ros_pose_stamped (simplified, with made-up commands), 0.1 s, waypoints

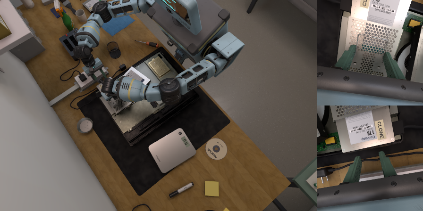R 561 -207 77, 2 45 -89, 100 -6 -1, 40. L 574 -52 98, -1 -20 -98, -100 7 0, 62. Base. Camera 652 479 1237, -19 -25 -95, -75 67 -3
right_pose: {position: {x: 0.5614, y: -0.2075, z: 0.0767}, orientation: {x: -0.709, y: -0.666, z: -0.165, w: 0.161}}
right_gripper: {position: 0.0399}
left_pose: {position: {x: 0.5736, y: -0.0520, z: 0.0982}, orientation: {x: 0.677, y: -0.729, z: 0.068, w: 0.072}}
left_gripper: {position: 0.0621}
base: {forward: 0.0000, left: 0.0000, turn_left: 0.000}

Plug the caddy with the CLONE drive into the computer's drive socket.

right_pose: {position: {x: 0.5631, y: -0.1887, z: 0.0768}, orientation: {x: -0.710, y: -0.667, z: -0.162, w: 0.157}}
left_pose: {position: {x: 0.5733, y: -0.0532, z: 0.0960}, orientation: {x: 0.679, y: -0.727, z: 0.070, w: 0.076}}
left_gripper: {position: 0.0523}
base: {forward: -0.0003, left: -0.0001, turn_left: -0.001}
